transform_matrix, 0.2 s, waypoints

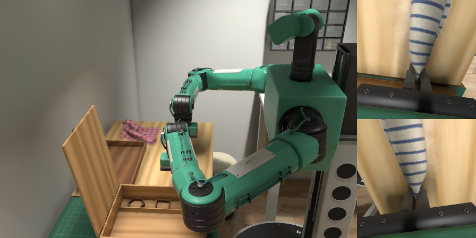R 466 -69 809, -1 0 -100, 100 -1 -1, 6. L 466 169 809, 0 0 -100, -100 1 0, 6. Base. Camera 340 1185 1575, 10 -89 -44, -99 -10 -2
right matrix: 0.012 1.000 -0.009 0.466 1.000 -0.012 -0.003 -0.069 -0.003 -0.009 -1.000 0.809; gripper: 0.006
left matrix: -0.008 -1.000 0.001 0.466 -1.000 0.008 0.001 0.169 -0.001 -0.001 -1.000 0.809; gripper: 0.006
base: 0.000 0.000 0.000

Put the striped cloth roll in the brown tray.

right matrix: 0.012 1.000 0.011 0.484 1.000 -0.012 0.003 -0.069 0.003 0.011 -1.000 0.845
left matrix: -0.008 -1.000 0.017 0.486 -1.000 0.008 0.023 0.167 -0.023 -0.017 -1.000 0.845; gripper: 0.005
